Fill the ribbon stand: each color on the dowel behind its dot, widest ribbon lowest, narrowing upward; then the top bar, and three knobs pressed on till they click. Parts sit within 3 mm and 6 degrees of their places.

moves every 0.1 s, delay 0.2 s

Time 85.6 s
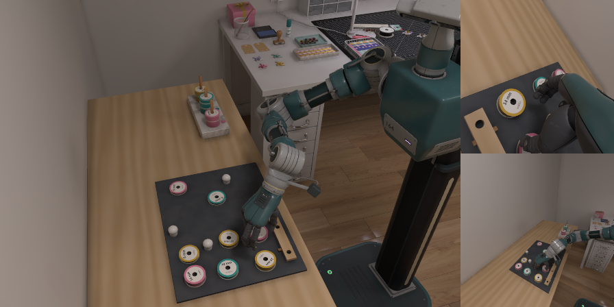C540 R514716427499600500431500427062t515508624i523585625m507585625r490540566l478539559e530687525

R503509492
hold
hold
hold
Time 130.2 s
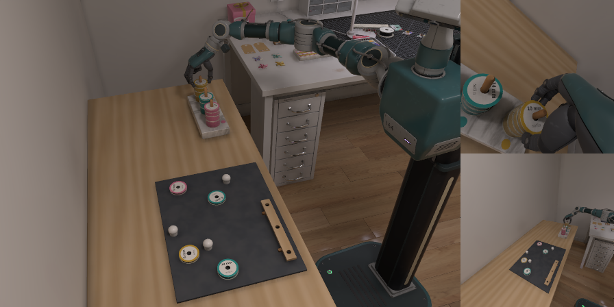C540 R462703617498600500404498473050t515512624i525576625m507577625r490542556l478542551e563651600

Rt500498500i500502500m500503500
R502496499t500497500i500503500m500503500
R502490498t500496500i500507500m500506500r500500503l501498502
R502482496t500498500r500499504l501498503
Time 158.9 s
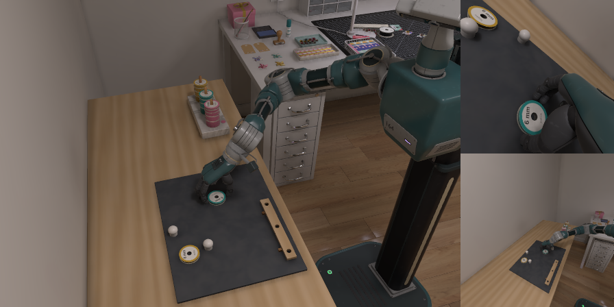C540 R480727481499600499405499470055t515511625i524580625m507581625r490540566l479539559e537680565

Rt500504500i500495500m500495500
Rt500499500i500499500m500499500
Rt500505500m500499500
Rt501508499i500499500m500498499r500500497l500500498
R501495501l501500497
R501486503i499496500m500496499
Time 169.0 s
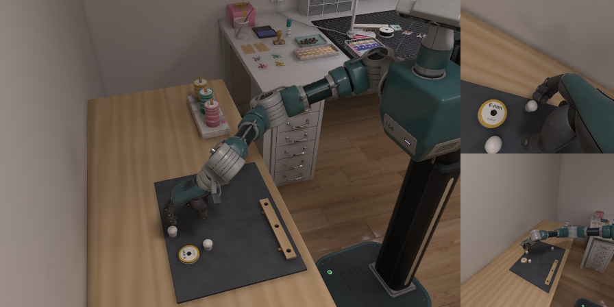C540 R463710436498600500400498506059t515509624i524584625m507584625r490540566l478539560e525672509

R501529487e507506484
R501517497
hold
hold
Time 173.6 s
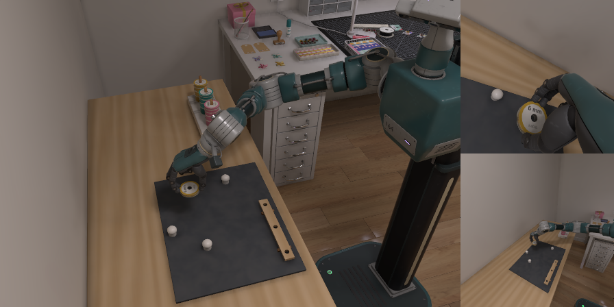C540 R463697466497600500400497501050t514512625i524576625m507577625r490541559l478541553e524669541

R501491536501498500500e508493533
R501491536501498500500e509492532
R501492536500498499500e511494532
R501493536500498499500e512495531
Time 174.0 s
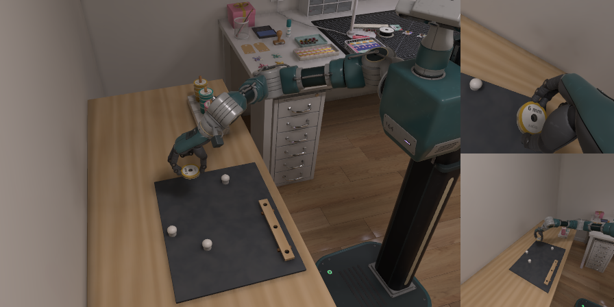C540 R463694481497600500400497498050t514512625i524576625m507577625r490541559l478541553e527666555

R501493536500497500500e513493531
R501493536
R501494537500498500500
R501494537500498500500
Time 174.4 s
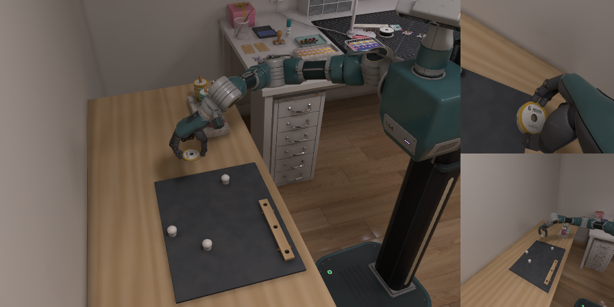C540 R463691498497600500400497495050t514512625i524576625m507577625r490541559l478541553e532664567

R501494536501497500500
R501495536501497500500
R501496536500497500500
R501495537500498500500
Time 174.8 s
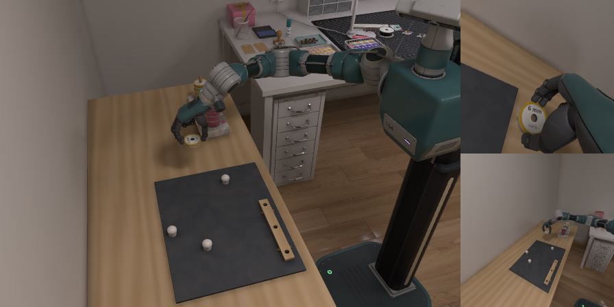C540 R463689511497600500400497492050t514512625i524576625m507577625r490541559l478541553e538661578

R502495537500498500500
R501495537500498500500
R501496537500497500500
R501497537
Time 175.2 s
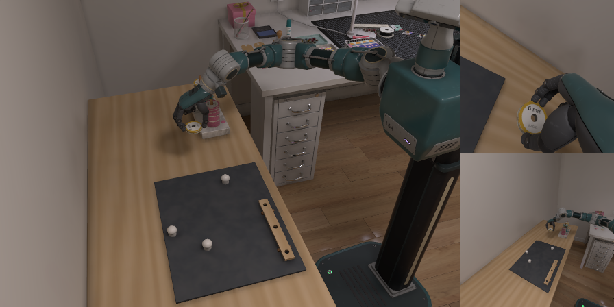C540 R463687526497600500401497488050t514512625i524576625m507577625r490541559l478541553e546658587

R501497536500498500500
R501497536500498500500
R501497536500497500500
R501497537
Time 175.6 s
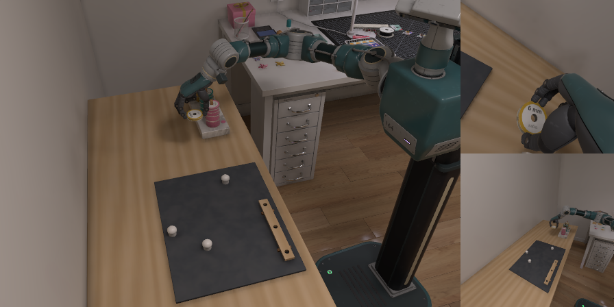C540 R462686541497600500401497485050t514512625i524576625m507577625r490541559l478541553e554654594

R502498537500498500500
R502498537500498500500
R501498537500497500500
R501498536t501507499m499497500r500501499
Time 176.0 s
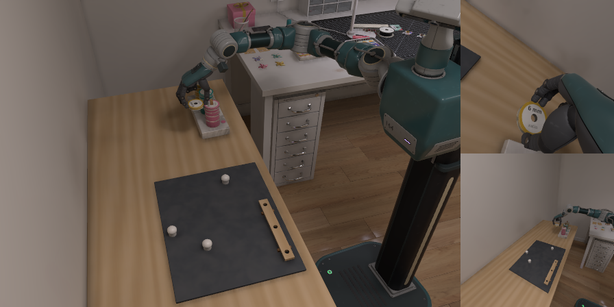C540 R462685556497600499402497482050t514512625i524576625m507577625r490541559l478541553e561650599

R501499536501498500500
R502499536501498500500
R501499536500498500500
R501499537500498501500
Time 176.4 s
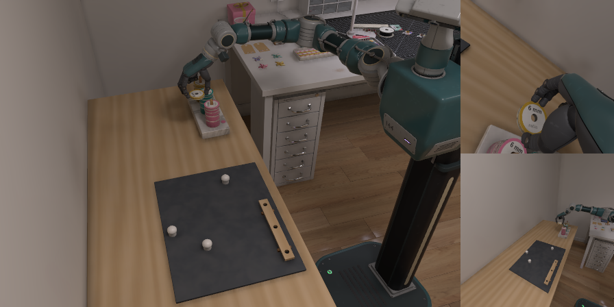C540 R462685571497600500402497479050t515512624i524576625m506578626r490542558l478541553e565646602

R501500537500498500500
R502500537500498500500
R501500536500498500500
R501501536
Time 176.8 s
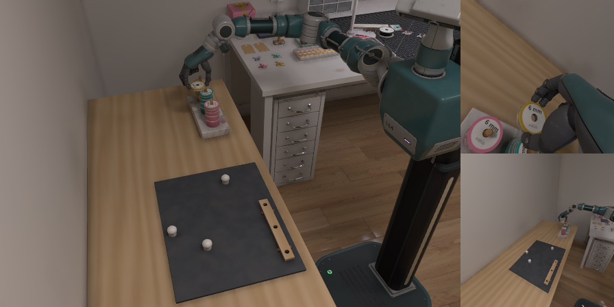C540 R462685586497600500403497476049t515512624i524576625m506578626r490542558l478541553e568644603

R501502535500499500500
R502503536500499500500
R502504536500498500500
R502505535
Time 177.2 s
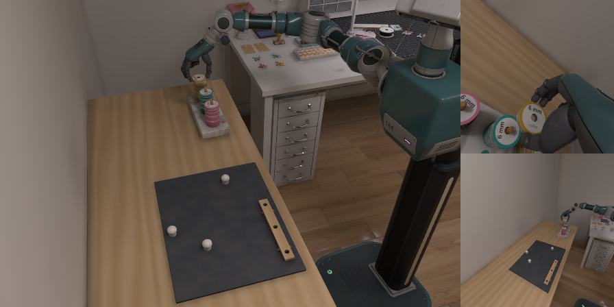C540 R462686601497600499403497474049t515512624i524576625m506578626r490542558l478541553e568645603

R501507530
R501510521
R501510511
R502505504
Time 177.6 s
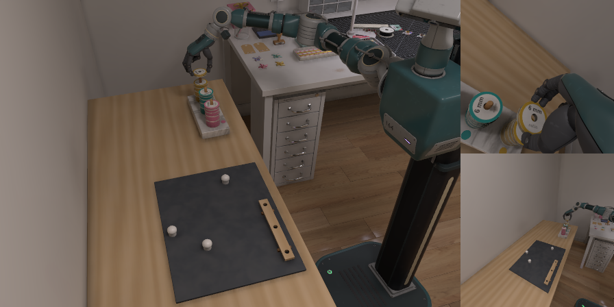C540 R462689615497600499404497473049t515512624i524576625m506578626r490542558l478541553e564647601

hold
Rt499507500m501496499
hold
hold
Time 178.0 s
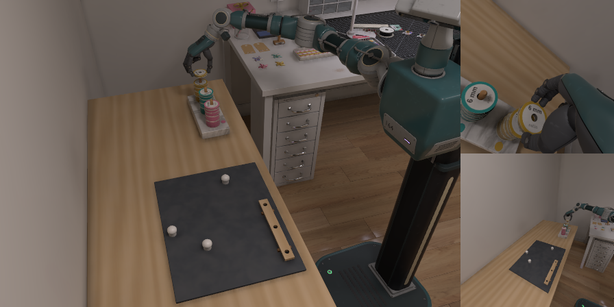C540 R462690617497600500404497473050t515512624i524576625m506577626r490542558l478541553e564648601

hold
hold
R503499498
hold
hold
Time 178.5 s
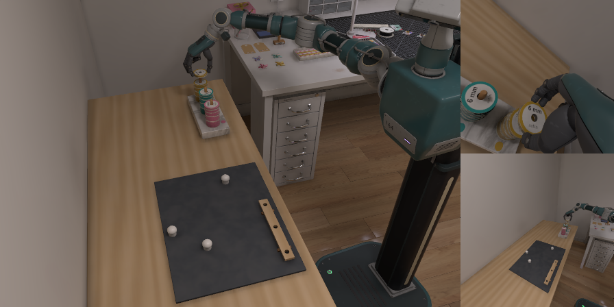C540 R462691617497600500404497473050t514512624i524576625m507577626r490542558l478541553e564648601

hold
R501501500
R500503500
R500506500
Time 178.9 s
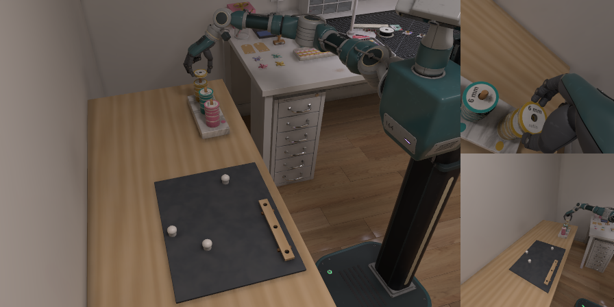C540 R462691617497600500404497473050t514512624i524576625m507577626r490542558l478541553e564648601

R501508499
R502513499
R502517499t501507500
R502516499
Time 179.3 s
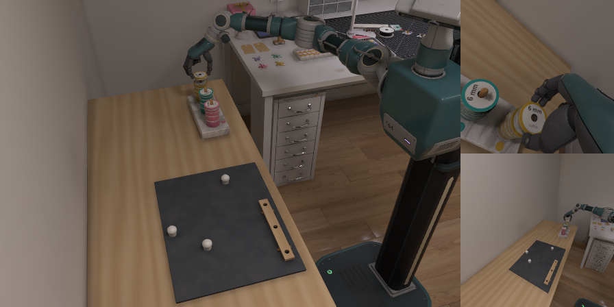C540 R462694617497600500404497473050t514512624i524576625m507577626r490542558l478541553e564649601

R501510499
R502504499e497500499
hold
R502499499
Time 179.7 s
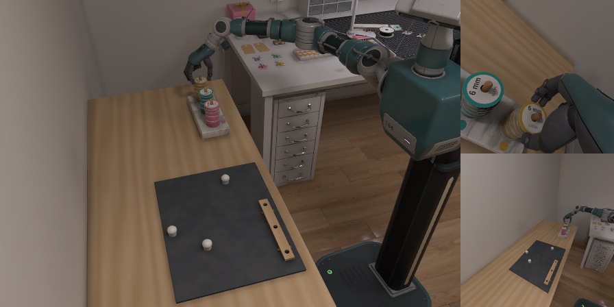C540 R462699617497600500404497473049t514512625i524576625m507577625r490542558l478541553e564649601

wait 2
Rt500504500i500499500m500498500
Rt499500500i499500500m500499500
Rt500499500i500501500m500501500
Rt500498500i500502500m500502500
Rt500498500i500503500m500503500
R502498499t500497500i500503500m500503500
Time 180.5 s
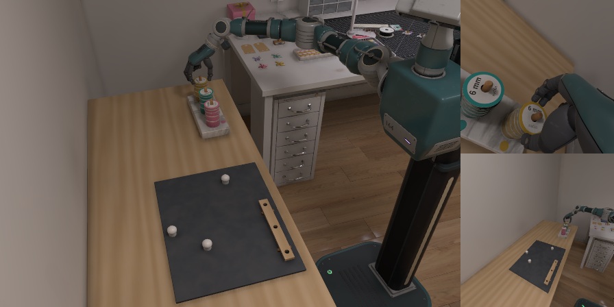C540 R462700617497600500404497473053t514510625i524578625m507579626r490542558l478541553e564649601

R503493497i500506500m500505500r500500502l500500502
R504487493t501500500r500499505l500500503
R509485479r500500504l500500503
R514488464r500500503l500500503
R520492452r500500502
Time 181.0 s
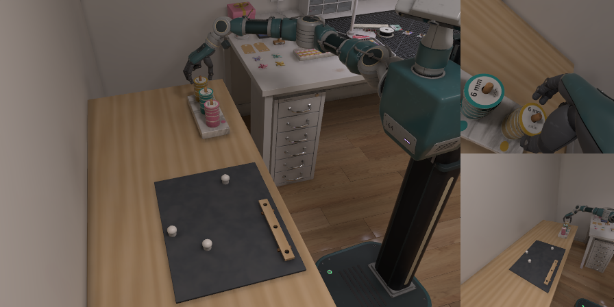C540 R462697615497600500404497473060t515508625i524584625m507584626r490542561l478541555e566646602

R522494446r500500502
R523497443l500500501
R522499442r500499501
R522500443r500499501
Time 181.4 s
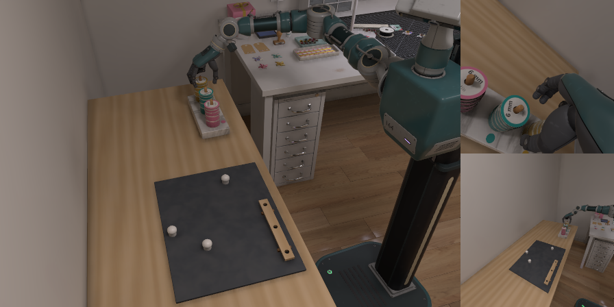C540 R470694596497600500404497473060t515509625i524584625m507584626r490542564l478541557e576637606

R522501443l501499501
R522502443500500500500r500499501
R522502443
R521502443l500499501
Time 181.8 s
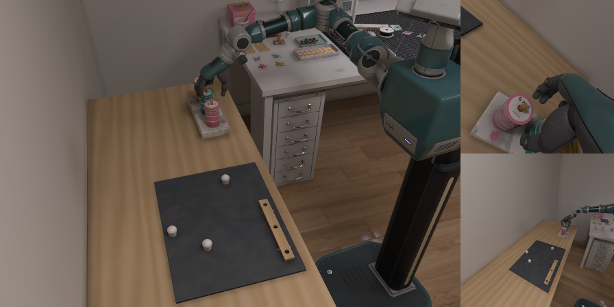C540 R478695573497600500404497473060t515509625i524584625m507584626r490541565l478540558e579633607

R522503443
R522504443
R522504443l501500500
R521505443
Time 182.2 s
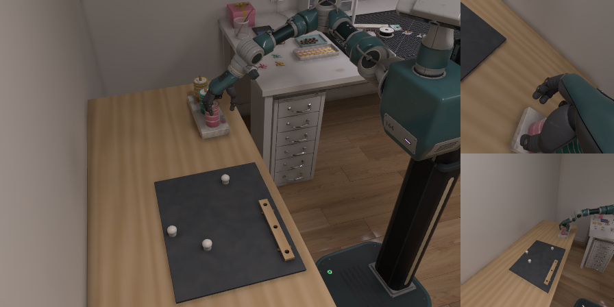C540 R486696551497600500404497473060t515509625i524584625m507584626r490540566l478539559e576637606

R521505443
R521506443
R522506443e468536481
R522506443e464537473
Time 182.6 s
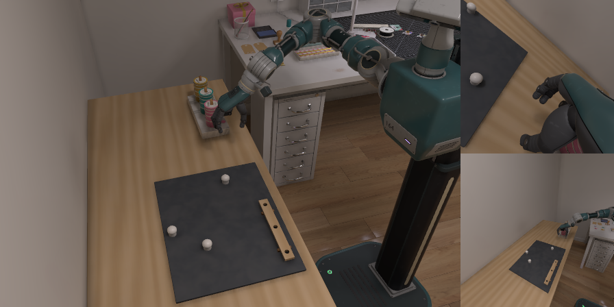C540 R495699528497600500404497473060t515509625i524584625m507584626r490540566l479539559e565649602

R522506443e463537468
R522508443
R522509443
R522509443
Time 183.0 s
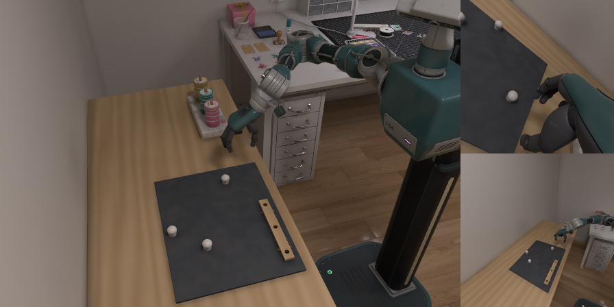C540 R503702506498600500404498473060t515509625i524584625m507584626r490540566l479539559e550665589

R522510444500500499500
R522511444
R521512444
R521513444e483523442
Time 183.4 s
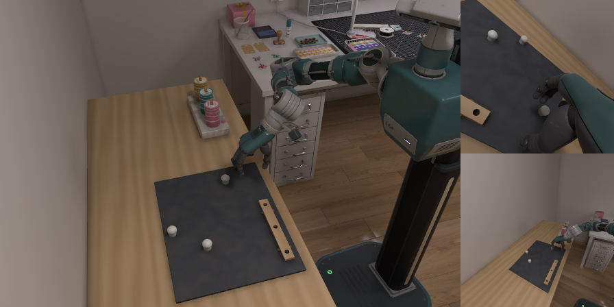C540 R511706483499600500404499472060t515509625i524584625m507584626r490540566l479539559e538679567

R522515445e488519443
R521518448e494518446
R519521452e499518452
R514523466
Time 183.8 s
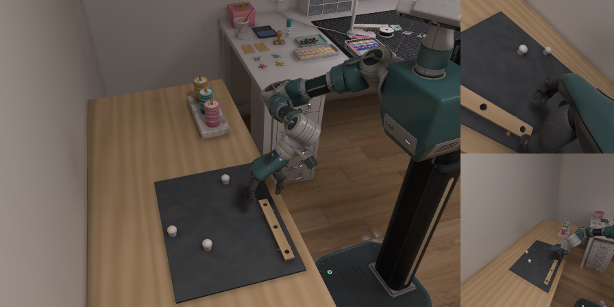C540 R519712461499600500404499472060t515509625i524584625m507584626r490540566l479539559e533688544

R509521480
R504513493
hold
hold
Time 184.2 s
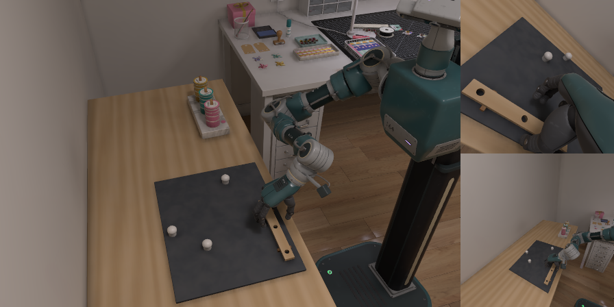C540 R524720449499600501404499472060t515509625i524584625m507584626r490540566l479539559e535693535

hold
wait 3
R500500500
hold
hold
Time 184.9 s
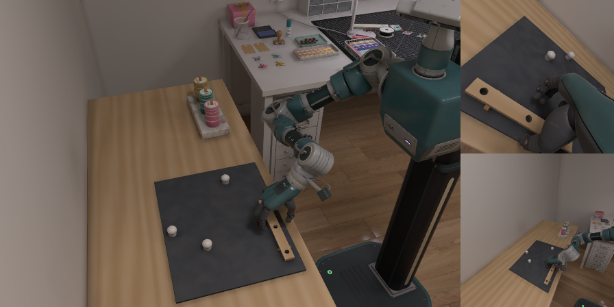C540 R524721449499600500404499472060t515509625i524584625m507584626r490540566l479539559e535693535

hold
R502504499t500505500i500495500m500495500
R503509499500501500500t500510500
R502512499i500495500m500495500
R501511499t500504499i500495500m500494499
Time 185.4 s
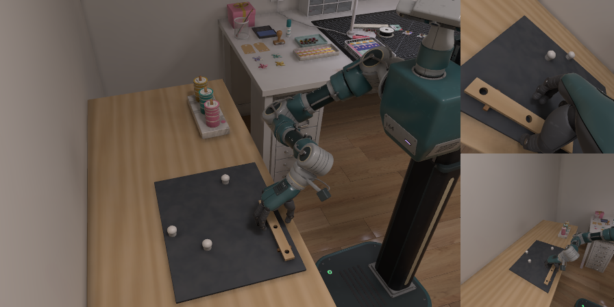C540 R524723449499600500404499473052t515513625i524581625m507581626r490540566l479539559e535694535

R501507500t500503499i500495500
Rt500501500i500499500m500499500
Rt500506500i500498500m499498500r500500498l500500499
Rt500499500i500499500m499500500r500500501l500500501
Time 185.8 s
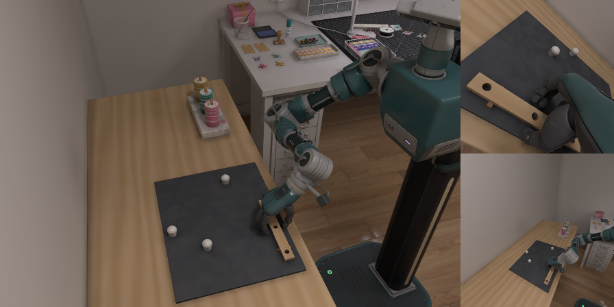C540 R524726449499600500404499473042t515519624i524576625m507576625r490540566l479539559e536695536

Rt500503500i500496500m500497500r500500499l500500499
Rt500503500i500496500m500496500r500500501l500500501
Ri500495500m500496500
Rt500504500i500495500m500495500
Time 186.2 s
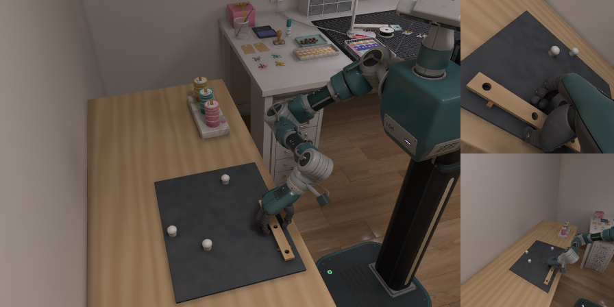C540 R524726449499600500404499473036t515522624i524573625m506573625r490540565l479539559e536695536

Rt500503500i500495500m500495500
Rt500503500i500495500m500495500
Rt500503500i500495500m500495500
Rt500499500i499500500m500495500
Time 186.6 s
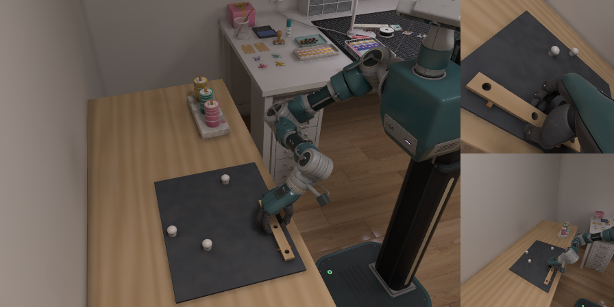C540 R524726449499600500404499473027t515526624i524567625m506567625r490540566l478539560e536695536

Rt500503500i499499500m500499500
Rt500508498i499497499m500499499r500500498l500500498
Rt501514497i500494499m500497498r500500497l501500497
R500495500i500494498m500495497
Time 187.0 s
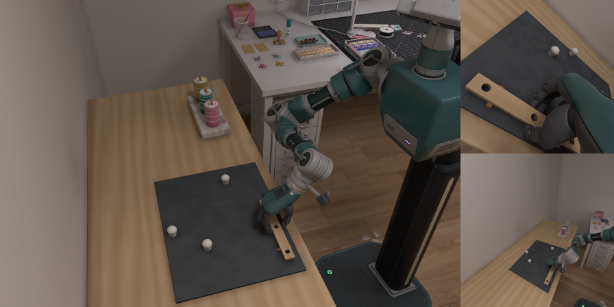C540 R524726449499600500404499473025t515526624i523566625m506566625r490540565l478539559e536695536

R500486503t501513497i499492498m500493498r500500497l501501497
R497478511r500500497
R493475522l500500498e493484520
R489476531r500500497l500500498
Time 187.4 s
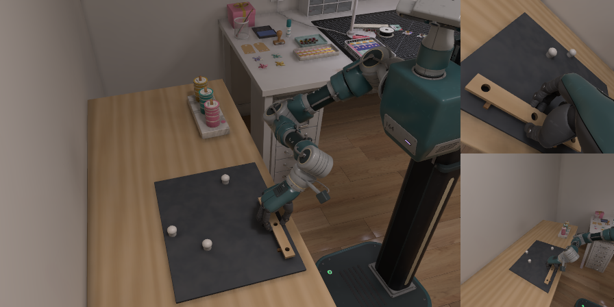C540 R523721451499600500404499473023t515527624i523565625m506566625r490540562l479540556e535693537

R487478535
R487482537r500501497l500501498
R487484538
R487485538
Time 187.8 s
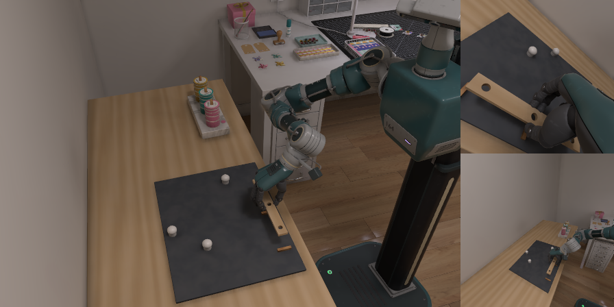C540 R518712464499600500404499473023t515527624i523565625m506565625r490540559l479540553e534687550

R486486538r500501498l500501498
R486487538e512477542
R486488539501500500500
R486488539r499502499
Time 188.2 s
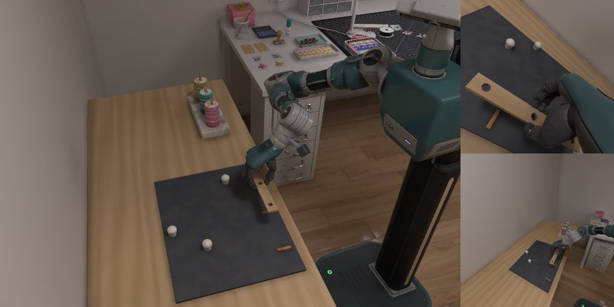C540 R512707480499600500404499473023t515527624i523565625m506565625r490541556l478541551e538679567

R486488539
R486489539
R487489538
R487490539
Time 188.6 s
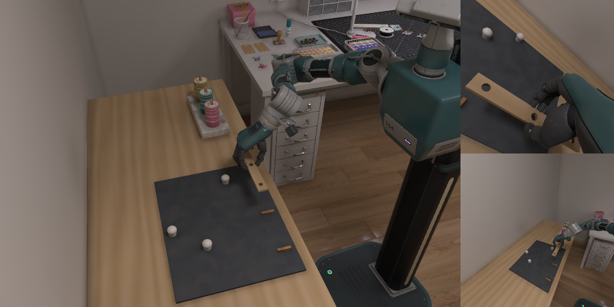C540 R506702496499600500404499473023t515527624i523565625m506565625r490543556l478542551e545670582

R486490539
R485490539
R486490539
R486490539
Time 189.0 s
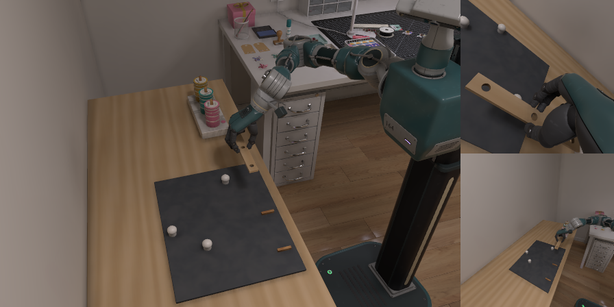C540 R500698511499600500404499473023t515527624i523565625m506565625r490543556l478542551e556659594

R486491539
R486492540500499500500
R486492540
R486491540
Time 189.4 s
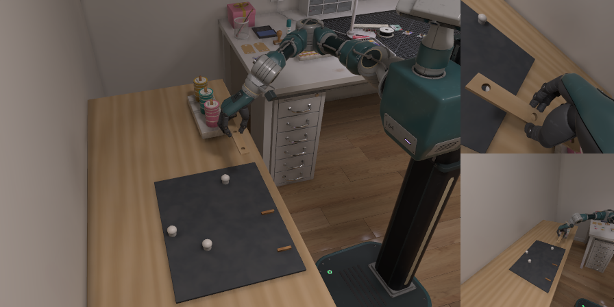C540 R494695528499600500404499473023t515527624i523565625m506565625r490543556l478542551e566648602

R486492539
R486493539
R486493539
R486493539
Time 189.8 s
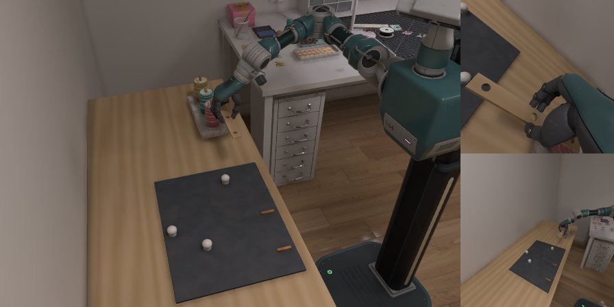C540 R488692544499600500404499473023t515527624i523565625m506565625r490543556l478542551e574639605

R487494539e510494503
R487494540t502513497e508496502
R486494540
R486495540
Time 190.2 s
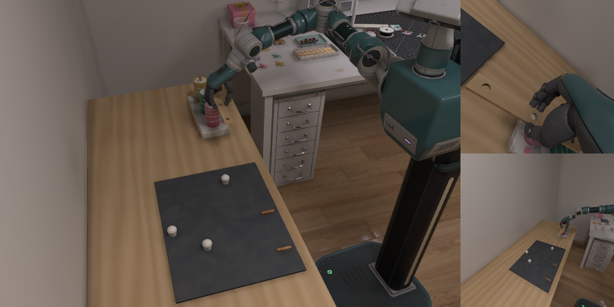C540 R482689560498600500404498473023t515527624i523565625m506565625r490543556l478542551e578635607

R486496539
R486496539
R486497539
R486499539
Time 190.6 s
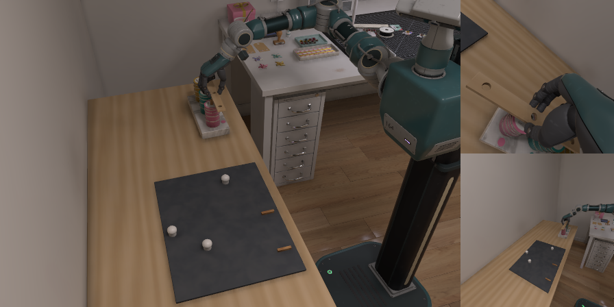C540 R475687579498600500404498473023t516527624i523565625m506565625r490543556l478542551e578635607

R486502539
R488505533
R492507522
R497507511
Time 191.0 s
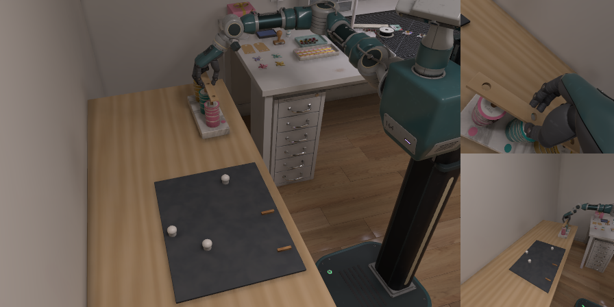C540 R470688592498600500404498473023t516527624i523565625m506565625r490543556l478542551e575638606

hold
hold
hold
hold
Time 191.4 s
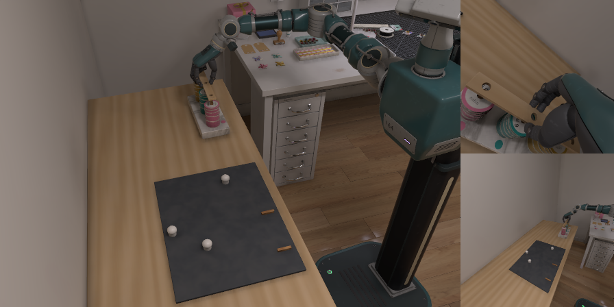C540 R469690595498600500404498473023t516527624i523565625m506565625r490543556l478542551e574639605

R501499500500499500500
R500501500
R500503500500498500500
R500505499
R501505499
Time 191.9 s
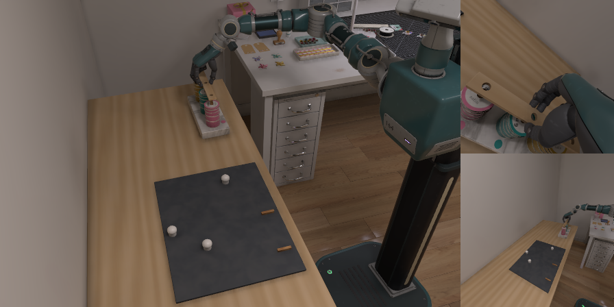C540 R468691595498600500404498472023t516527624i523565625m506565625r490543556l478542551e573640605

R501505499
R502505499
R502505499
R502506499
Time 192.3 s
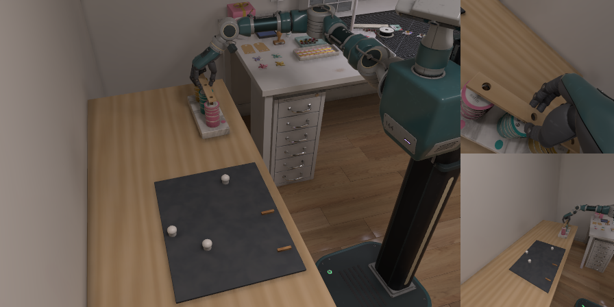C540 R468693595498600500404498471023t516527624i523565625m506565625r490543556l478542551e573640605

R501506499
R501505499
R501504499
R502503499
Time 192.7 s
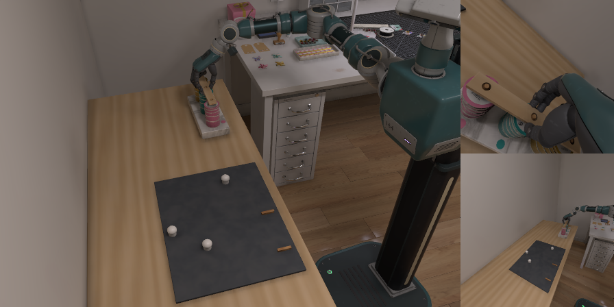C540 R468696595498600500404498471023t516527624i523565625m506565625r490543556l478542551e573641605

hold
Rt500514497i500494499
hold
hold
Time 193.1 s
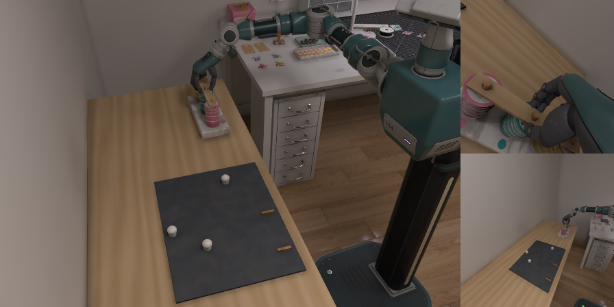C540 R468697595498600500404498471023t516527624i523565625m506565625r490543556l478542551e573641605

hold
R501499499t500507499i499497499m500497499
Rt500500499i499500500m500499500
Rt500499500i500501500m500501500
